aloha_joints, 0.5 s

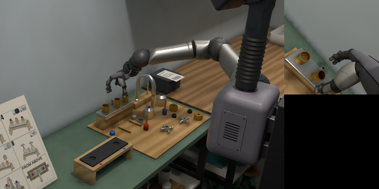R joints 101 54 70 91 -114 -54 55, 604 -224 140, 0 0 -100, 99 -12 0, 65, tips 12 1 105, 20 78 105, 5 78 105, -8 34 56. Torso joints 773. Base. Camera -210 1127 928, 41 -79 -45, -87 -49 7
[1.759, 0.934, 1.223, 1.588, -1.991, -0.941, 0.968, 0.81, 0.012, 0.001, 0.105, 0.020, 0.078, 0.105, 0.005, 0.078, 0.105, -0.008, 0.034, 0.056, 0.773, 0.000, 0.000, 0.000]

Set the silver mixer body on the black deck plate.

[1.706, 0.935, 1.249, 1.553, -2.014, -0.916, 0.950, 0.81, 0.013, 0.000, 0.105, 0.020, 0.078, 0.105, 0.005, 0.078, 0.105, -0.008, 0.034, 0.056, 0.773, 0.000, 0.000, 0.000]
